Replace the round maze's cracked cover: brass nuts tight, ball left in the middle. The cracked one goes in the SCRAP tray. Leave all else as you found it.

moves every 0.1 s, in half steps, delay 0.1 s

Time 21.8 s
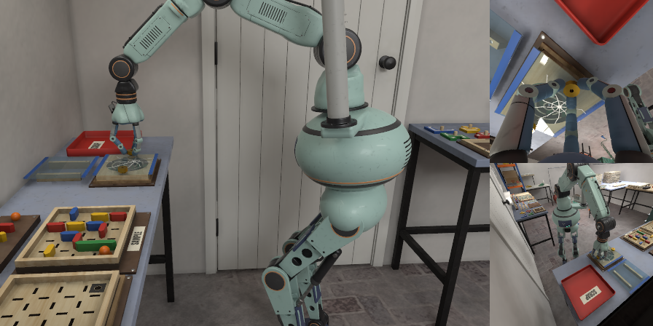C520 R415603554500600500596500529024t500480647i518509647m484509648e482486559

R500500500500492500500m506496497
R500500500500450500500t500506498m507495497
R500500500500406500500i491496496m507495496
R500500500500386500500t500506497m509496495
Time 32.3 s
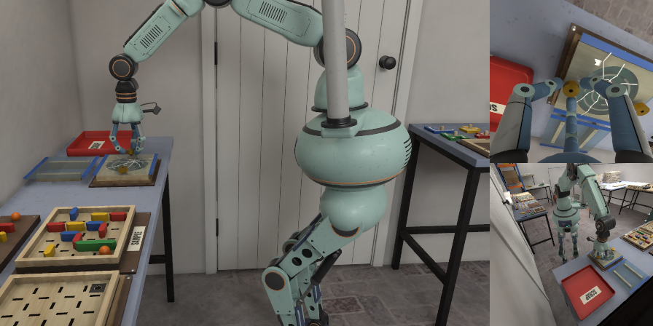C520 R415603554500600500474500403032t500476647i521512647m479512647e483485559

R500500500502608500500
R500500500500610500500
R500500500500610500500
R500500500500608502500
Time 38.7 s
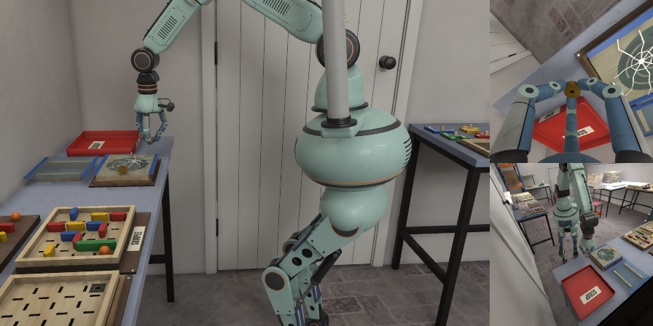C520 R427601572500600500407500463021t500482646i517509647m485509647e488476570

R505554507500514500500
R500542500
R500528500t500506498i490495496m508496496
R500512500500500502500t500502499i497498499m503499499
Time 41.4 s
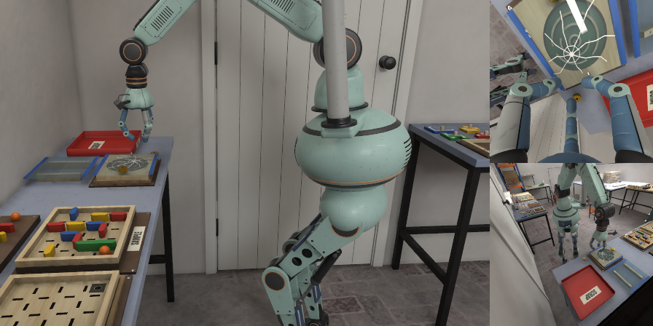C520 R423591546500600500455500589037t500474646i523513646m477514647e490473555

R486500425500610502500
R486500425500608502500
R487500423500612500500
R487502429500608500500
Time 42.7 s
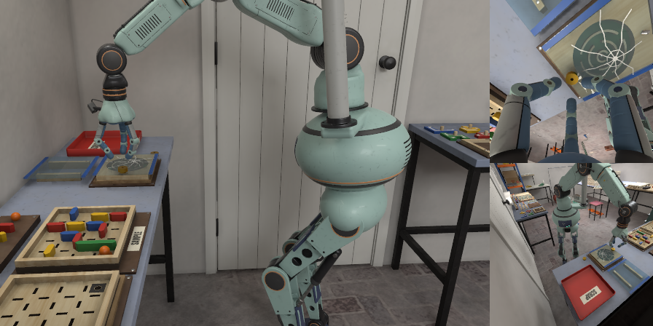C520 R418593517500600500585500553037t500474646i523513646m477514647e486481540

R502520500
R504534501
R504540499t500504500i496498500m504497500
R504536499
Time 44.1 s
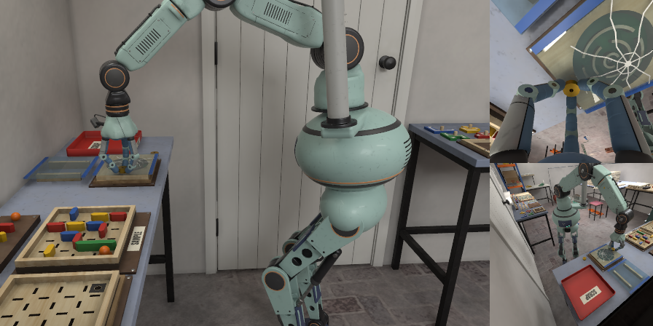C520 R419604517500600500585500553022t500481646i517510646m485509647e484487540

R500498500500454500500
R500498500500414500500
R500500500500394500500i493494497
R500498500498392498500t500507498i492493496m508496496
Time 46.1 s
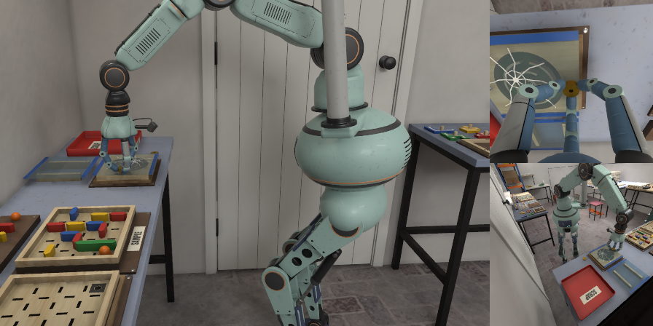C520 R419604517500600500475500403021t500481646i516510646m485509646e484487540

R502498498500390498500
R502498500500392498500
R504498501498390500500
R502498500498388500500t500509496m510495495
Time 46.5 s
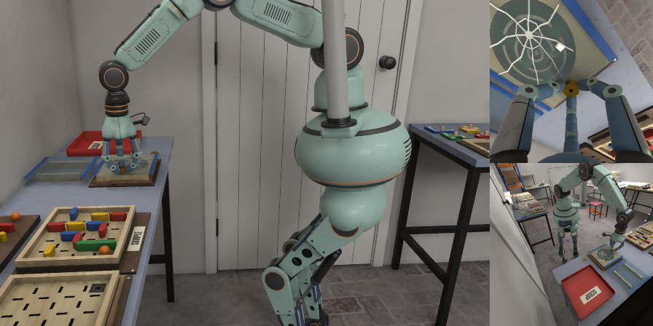C520 R419603517500600500554500416021t500481647i516509646m485509646e484487540

R502498500500388498500
R502498500500388498500t500507497i493494497m508496496
R502498502500392500500t500502499i498498499m503499499
R500498502500398500500t500499500i501501500m499500500
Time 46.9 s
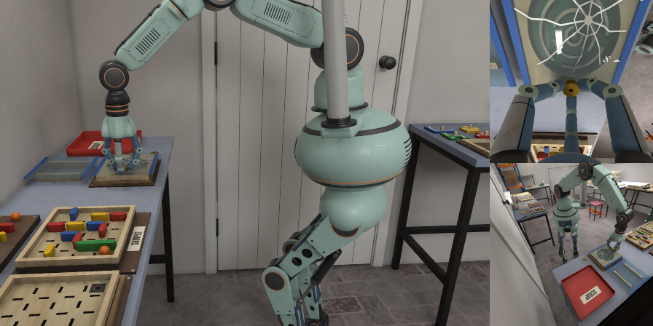C520 R419603517500600500597500474021t500481647i517510646m485509646e484487540

R500498500500434500500t500497500i503501500m497502500
Rt500496500i503501500m497502500
R500500500
Rm497502500
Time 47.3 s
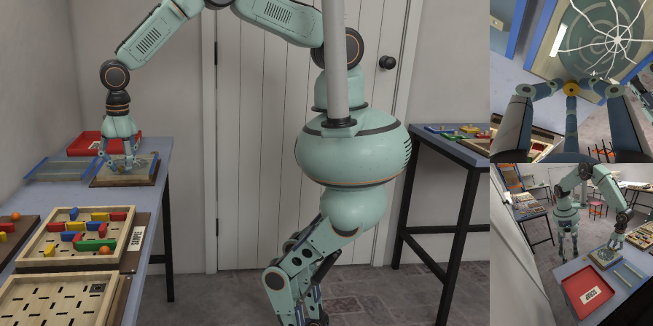C520 R419603517500600500599500513029t500476647i520511647m482511646e484487540

R500500500500508500500
R500500500500550500500m498501500
R500500500500594500500
R500498500500614500500
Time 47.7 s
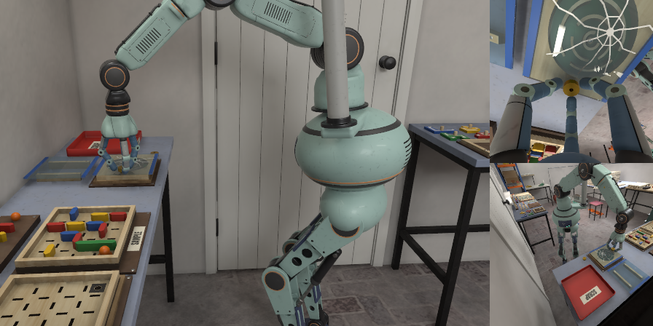C520 R419603517500600500597500476031t500476647i520512647m480512646e484487540

R500498500500618500500
R500498500500618502500
R500500500502618502500
R500500500502618500500
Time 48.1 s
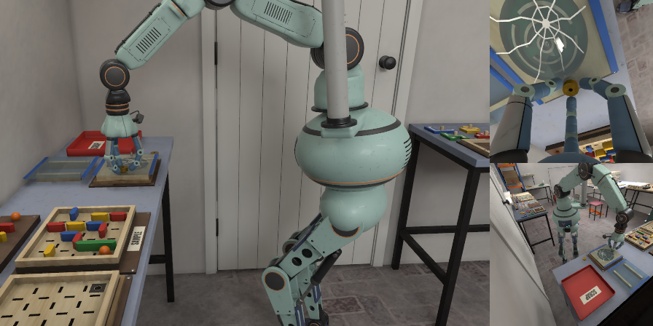C520 R419603517500600500551500414031t500476647i520512647m480512646e484486540

R500500500500616500500
R500500500500616500500
R500500500500620500500
R500502500500618502500
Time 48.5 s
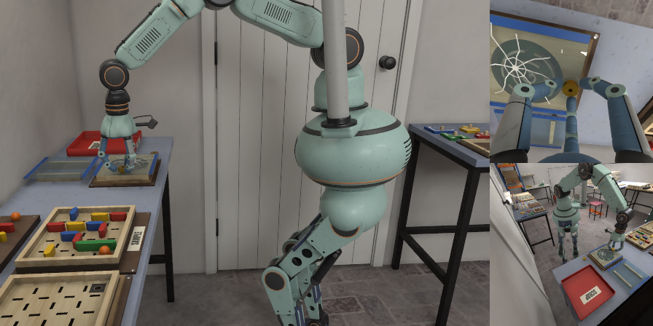C520 R419603517500600500466500406031t500476647i520512647m480512646e484487540

R500500500500618502500
R500500500500620500500
R500500500500620500500
R500500500502620500500
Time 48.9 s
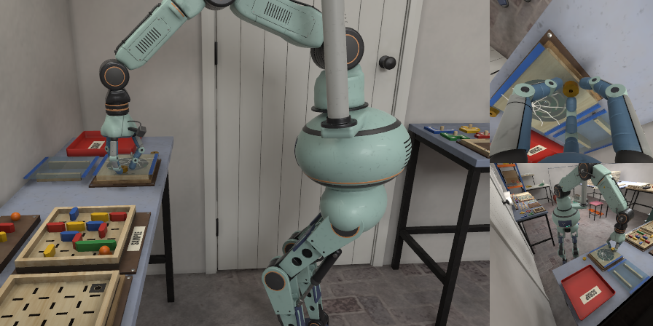C520 R419603517500600500402500479031t500476647i520512647m480512646e484487540

R500500500502620502500
R500500500500618502500
R500500500500616502500
R500500500500618500500
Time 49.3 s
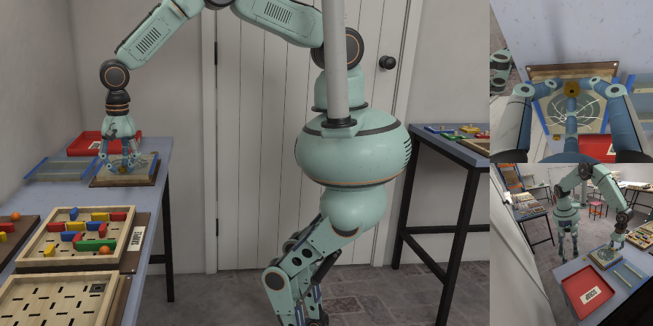C520 R419603517500600500423500563031t500476647i520512647m480512646e484487540

R500500500500620500500
R500500502500618502500
R500500500502620502500
R500500500502618500500
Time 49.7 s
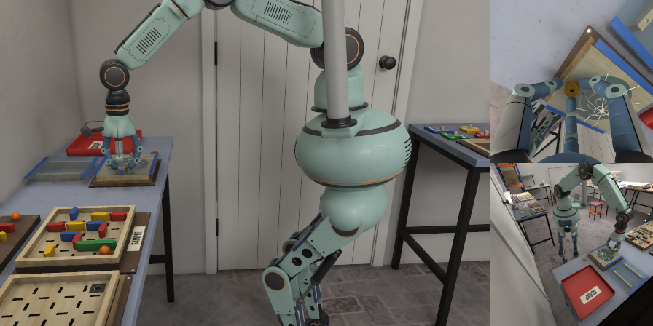C520 R419603517500600500492500600031t500476647i520512647m480512646e484487540

R500502500500618500500t500505500i495497500m504497500
R500502500500620502500
R502502500500608502500t500505500
R502500498500566500500t500505500i499500499m504498500
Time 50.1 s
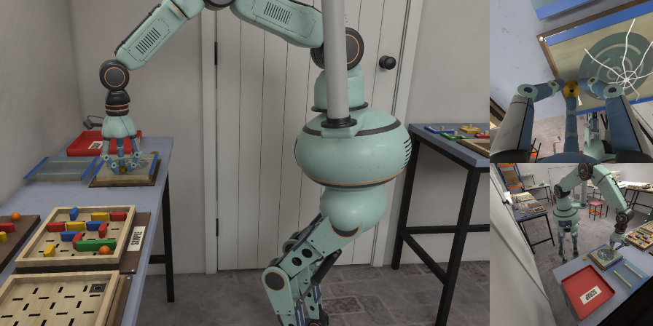C520 R419603517500600500578500562024t500480647i518510647m483510647e484487540

R500500500500524500500t500502499i497499498m501499499
Rt500505498i492496497m505497498
R500500500t500507496i488493494m509495495
R500500500500492500500t500506497i490495496m507496497
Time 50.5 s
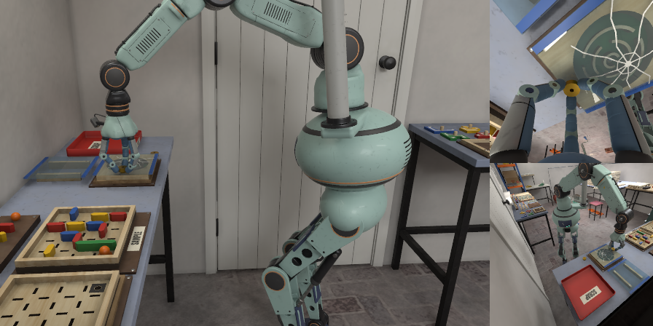C520 R419603517500600500584500554022t500481647i517509647m484509646e484487540

R500498500500450500500t500506497
R500498500500406498500
R500498500500384498500i491493496m508497497
R500498500500382500500t500507497i491492495m509497496
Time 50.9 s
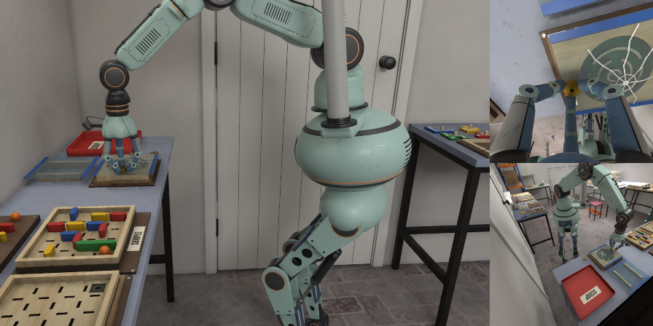C520 R419603517501600500541499591022t500482646i516510647m484508646e484487540

R500498500498380500500t500508497i490491495m511496495
R500498500498380500500i489491494
R500498500500380500500
R500498498500382500500t500508496
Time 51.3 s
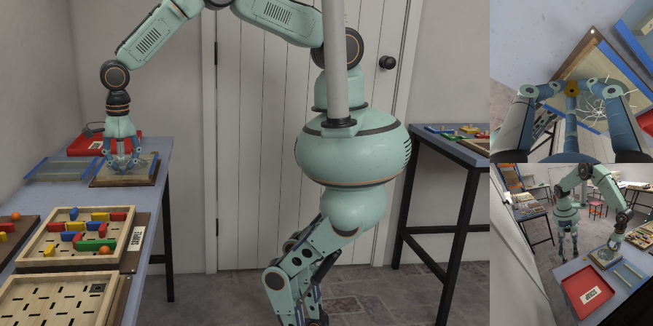C520 R419603517500600500464500593021t500482646i517510647m484509646e484487540

R500498498500380498500
R500498498500384498500
R500498498498382498500
R500498498498382498500
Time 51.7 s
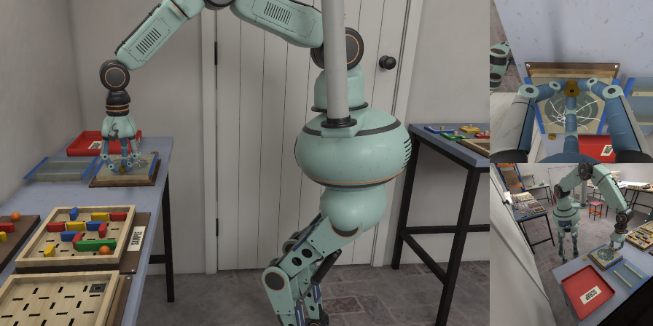C520 R419603517500600500402500518021t500482646i516510647m484509646e484487540

R500498498500382500500
R500498498500380500500i490490494m512496494
R500498498500382498500
R502498498500382498500
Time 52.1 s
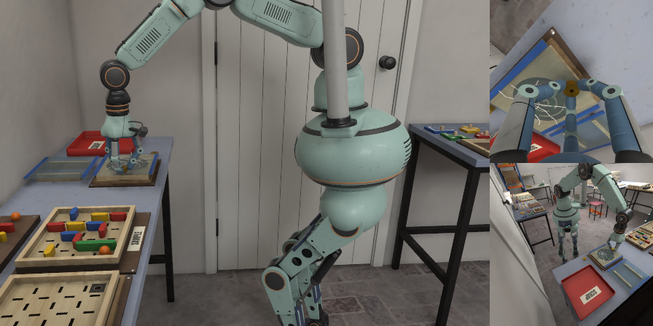C520 R419603517500600500424500435021t500482646i516509647m484508646e484487540

R502498498500382498500
R502498498500382498500
R502498498500378498500
R504498499500382498500
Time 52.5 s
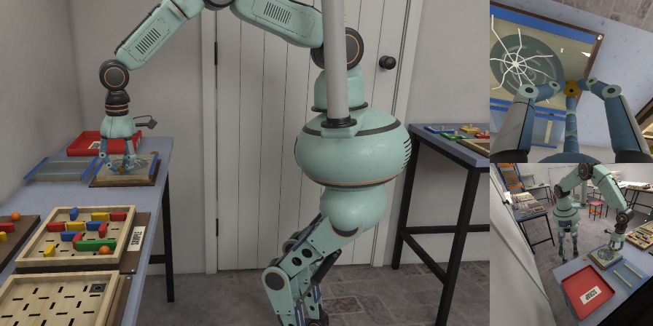C520 R419603517500600500505500400021t500481646i516509647m484508646e484487540

R504498499500382498500
R502498500498382498500
R502498500498382498500
R502498500500380500500t500507497i493493496m508498496
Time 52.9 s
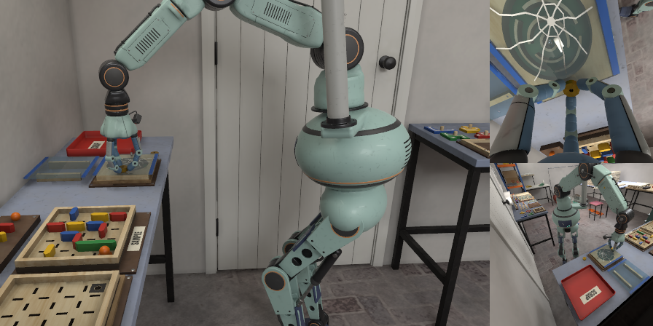C520 R419603517500600500574500432021t500481646i517509647m484508646e484487540

R502498500500380500500t500502499i497498499m503499499
R502498500500390500500t500499500i501501500m499500500
R500498502500430500500t500497500i502502500m497502500
Rt500496500i503501500m497502500
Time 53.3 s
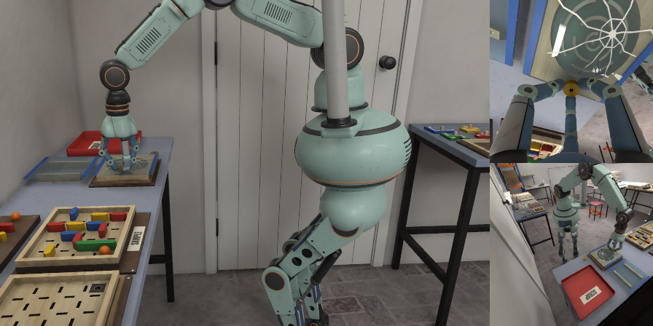C520 R419603517500600500599500511025t500479647i518510647m483509646e484486540

R500500500500496500500t500497500
Ri502501500
Rm499501500
R500500500500510500500m499501500
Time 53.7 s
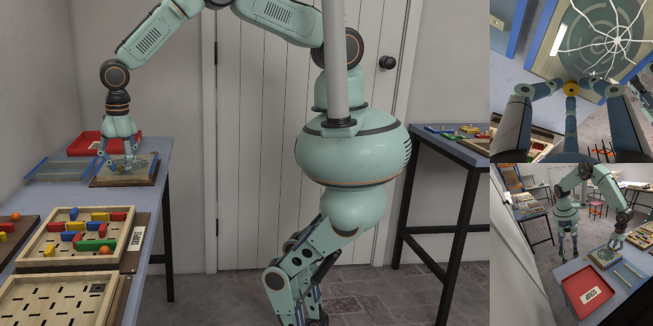C520 R419603517500600500599500513030t500476647i521511647m481510646e484486540

R500500500500550500500
R500500500500594500500m499501501
R500498500500614500500
R500498500500618500500
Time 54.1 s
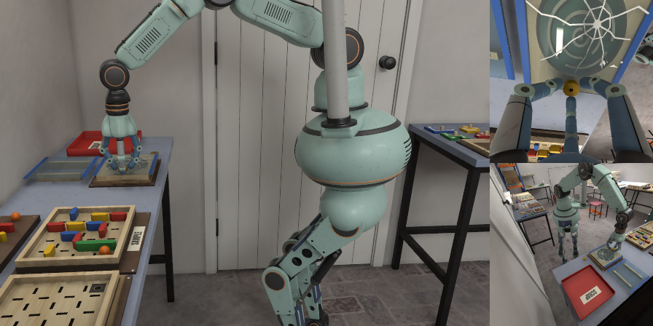C520 R419603517500600500594500466031t500476647i521511647m479511646e484487540

R500498500502620500500
R500500500502618500500
R500502500500620502500
R500500500500618502500
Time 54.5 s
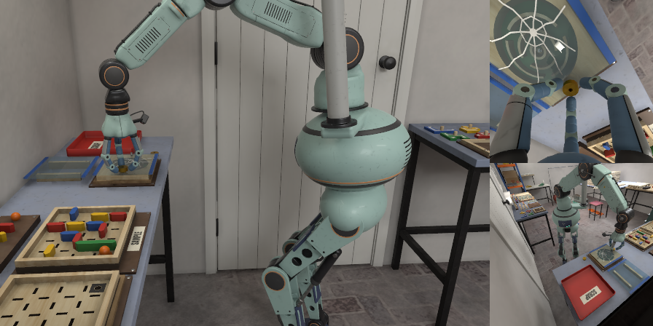C520 R419603517500600500520500402032t500476647i521511647m479512647e484486540

R500500500500616500500
R500500500500620500500
R500500500502618500500
R500500500502618500500
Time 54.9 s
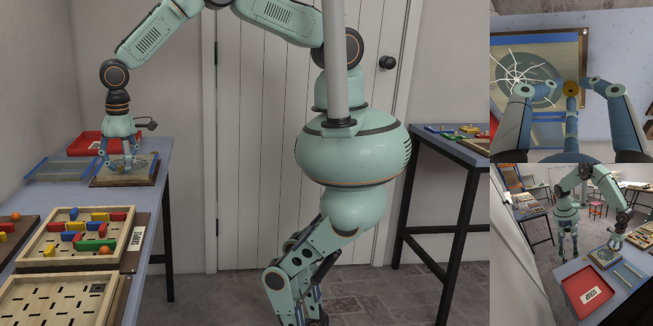C520 R419603517500600500445500417032t500476647i521511647m479512647e484486540

R500500500500616502500
R500500500500618502500
R500500500500618500500
R500502500500616500500
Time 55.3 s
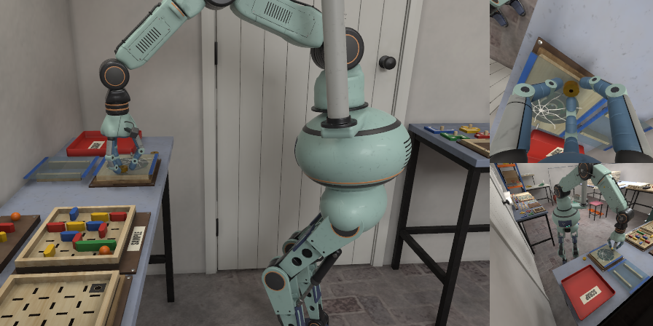C520 R419603517500600500400500491032t500476647i521511647m479512647e484486540

R500500502502620502500
R500500500502620502500
R500500500500620502500
R500500500500618502500
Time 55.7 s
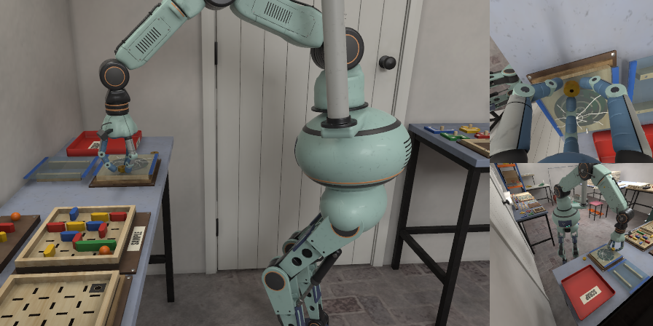C520 R419603517500600500439500579032t500476647i521511647m479512647e484487540

R500500500500618500500
R500502500500618500500
R500502500500618502500
R500500500502620502500t500505500i494497500m505497500
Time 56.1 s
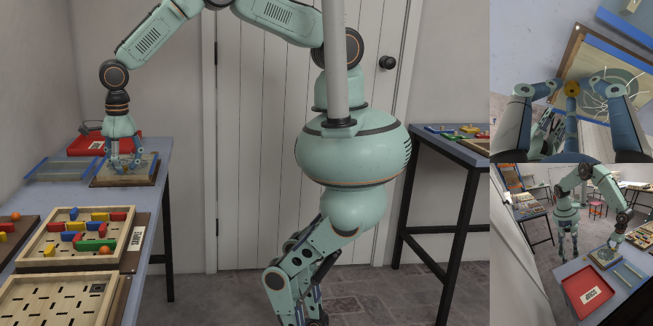C520 R419603517500600500514500599032t500476647i521511647m479512647e484487540

R500500500502618500500
R500502500500612500500t500505500m505497499
R502502500500568500500t500505500i499500499m506497499
R502500500500522500500t500502499i495498498m504498499
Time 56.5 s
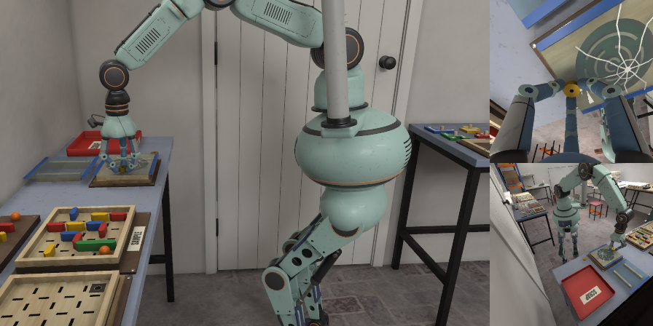C520 R419603517500600500583500555023t500481647i518509648m483509647e484487540

Rt500505497i490496496m507496497
Rt500509495i486493493m510494494
R500500500500492500500t500507497i490495495m507496496
R500500500500450500500
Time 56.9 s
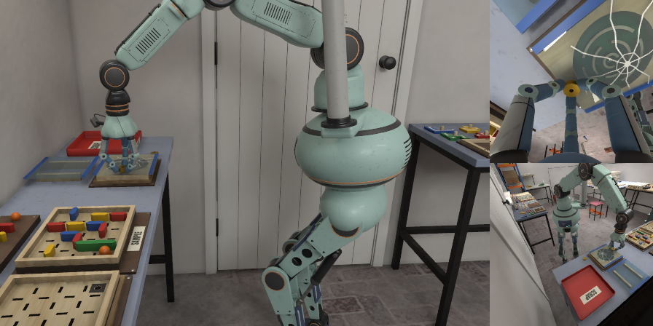C520 R419603517500600500583500556021t500481646i516509647m485508646e484487540

R500500500500406500500i491495496
R500498500500384500500i491494496
R500498500500380500500t500508497i490493495m509497496
R500500498500380498500i489492494m511496495
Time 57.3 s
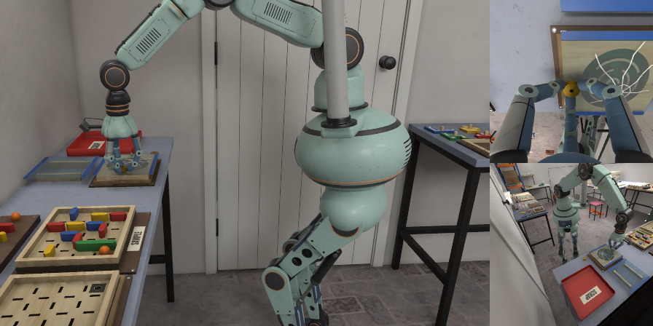C520 R419603517500600500519500598021t500481646i516510647m484508646e484487540

R500500498500380498500t500509496i489491494
R500498500498382498500
R500498500498384498500
R500500500498382500500
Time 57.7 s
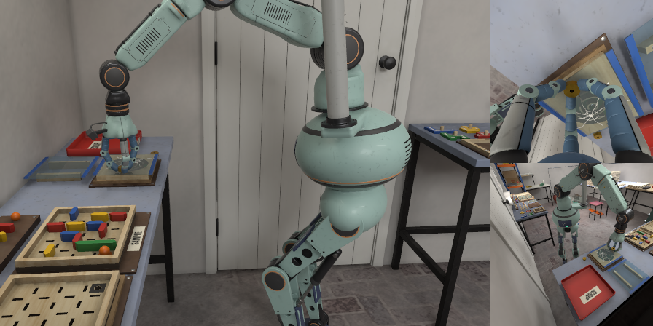C520 R419603517500600500444500583021t500482646i516510647m484508646e484487540

R500498498500380500500
R500498498500382498500
R500500498500382498500
R500498498498380498500
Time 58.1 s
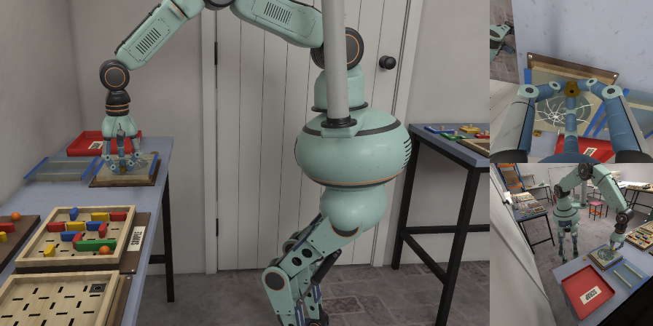C520 R419603517500600501400500496021t500482646i516510647m484508647e484487540

R500498498498382498500
R500500498500382500500i490490494m513496494
R500498498500382500500
R502498498500382498500
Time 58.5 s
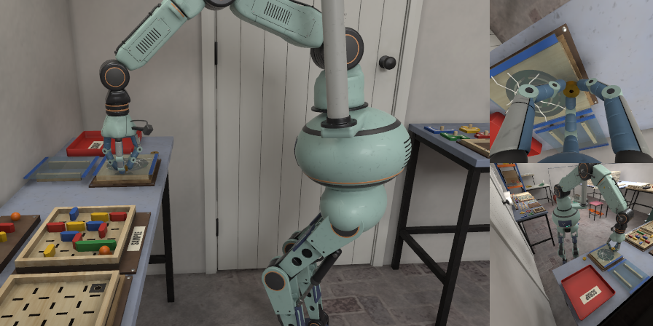C520 R419603517500600500432500426021t500482646i515509647m483508647e484487540

R502500498500382498500
R502498498500380498500
R502498498498380498500
R502498498498382498500
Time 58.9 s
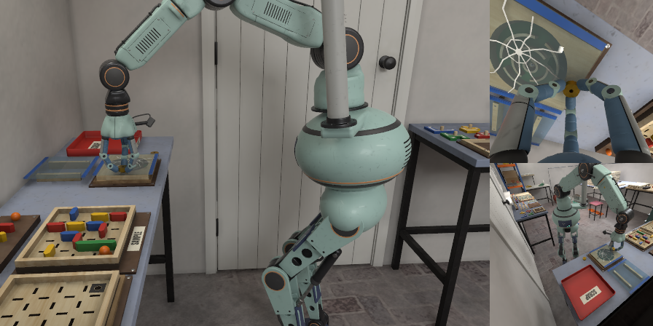C520 R419603517500600500516500401021t500481646i516509647m484508646e484487540

R502498500500382500500
R502498500500380500500i490490494m512497495
R502498500500380498500t500507497i493493496m509498496
R502498500500380498500t500502499i497498499m503499499
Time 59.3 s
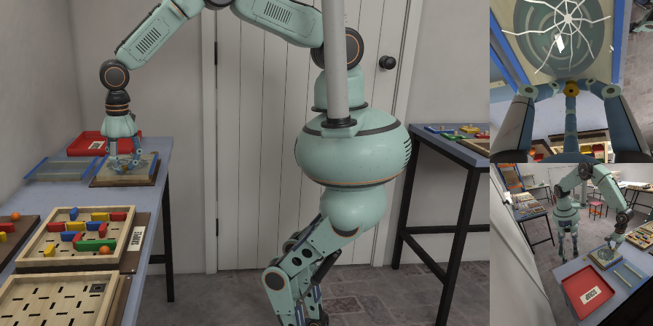C520 R419603517500600500592500461021t500481646i516508647m484508646e484487540

R502498500500390500500t500499500i501501500m499500500
R500498500500432500500t500497500i502502500m497502500
R500500500500476500500t500496500i503502500m496503500
hold
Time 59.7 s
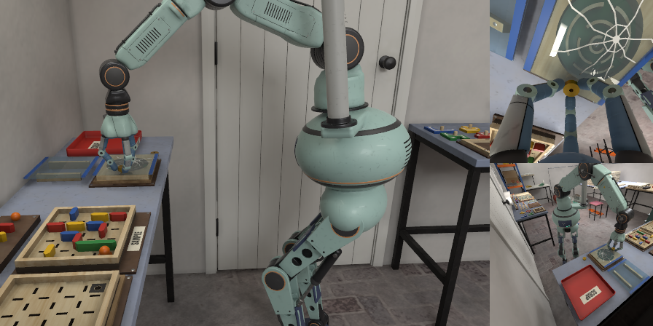C520 R419603517500600500599500513027t500478647i519510647m481509646e484487540

Rt500499500i503501500
R500500500500508500500m499501500
R500498500500550500500i501501499m500501500
R500498500500596500500t500499500m500501500
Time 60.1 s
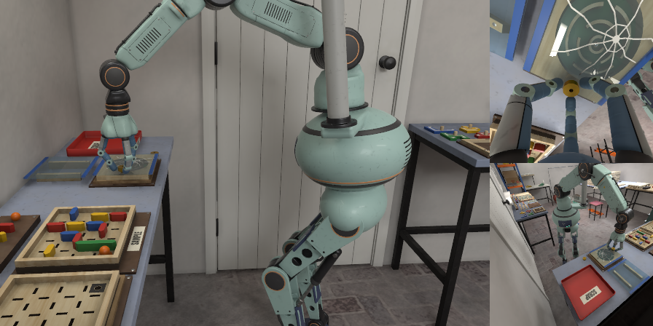C520 R419603517500600500600500506031t500477647i521511647m479511647e484486540

R500498500500616500500m500501500
R500500500500618502500
R500500500502616502500
R500500500500618500500
